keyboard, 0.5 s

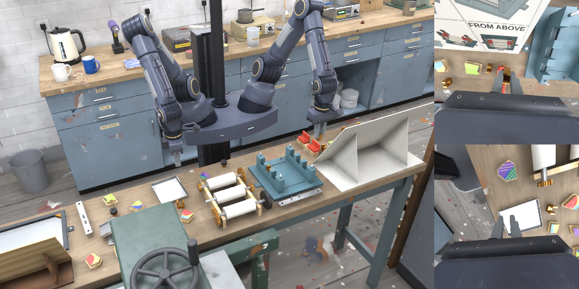R -193 857 1138, 1 100 1, 21 1 -98, 13. L 382 837 1263, 0 100 0, -93 0 -37, 14. Base. Camera 964, -3 57 82, 100 5 0

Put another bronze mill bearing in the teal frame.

R> a61 f45 w2 q12 L> a73 f4 s72 x14
